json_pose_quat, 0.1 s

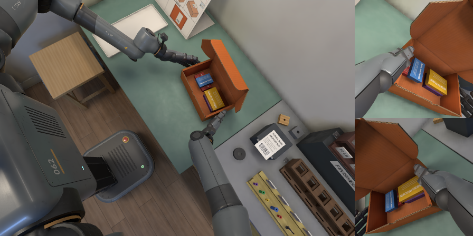R 563 -95 879, 25 91 -32, 78 -39 -49, 28, tips 57 103 74, 33 143 96, 6 153 102, -22 144 97. L 591 79 878, -6 -94 -32, -86 -12 49, 30, tips 58 -103 74, 34 -145 94, 6 -153 101, -22 -144 97. Base. Camera 317 -180 1595, 18 16 -97, 82 -56 6
{"right": {"position": [0.563, -0.095, 0.879], "rotation": [0.463, -0.755, -0.303, -0.352], "gripper": 0.028, "thumb": [0.057, 0.103, 0.074], "index": [0.033, 0.143, 0.096], "middle": [0.006, 0.153, 0.102], "ring": [-0.022, 0.144, 0.097]}, "left": {"position": [0.591, 0.079, 0.878], "rotation": [0.515, 0.697, -0.419, 0.270], "gripper": 0.030, "thumb": [0.058, -0.103, 0.074], "index": [0.034, -0.145, 0.094], "middle": [0.006, -0.153, 0.101], "ring": [-0.022, -0.144, 0.097]}, "base": [0.000, 0.000, 0.000]}

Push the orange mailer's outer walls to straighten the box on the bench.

{"right": {"position": [0.549, -0.093, 0.879], "rotation": [0.474, -0.746, -0.323, -0.338], "gripper": 0.027, "middle": [0.006, 0.152, 0.102], "ring": [-0.021, 0.144, 0.097]}, "left": {"position": [0.568, 0.078, 0.877], "rotation": [0.510, 0.705, -0.405, 0.280], "gripper": 0.027, "index": [0.034, -0.142, 0.097], "middle": [0.006, -0.152, 0.103]}}
